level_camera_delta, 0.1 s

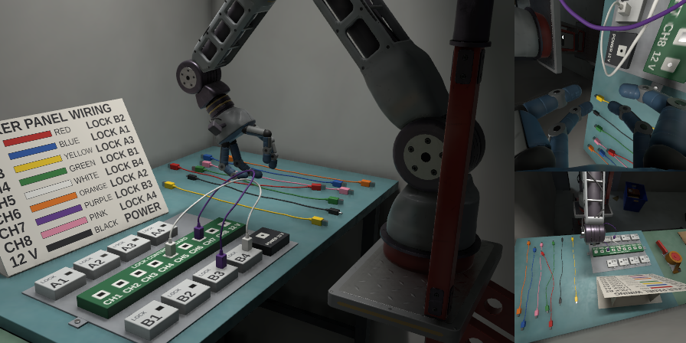R 13 396 1218, 56 78 -30, -74 62 24, 47, tips 18 -31 131, 18 32 130, -18 19 147, -18 -20 146. Base. Camera 533, 0 31 95, 100 -1 0

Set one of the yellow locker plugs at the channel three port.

R528508514470467504499t500500500i500500500m500500500r500500500 B500500500
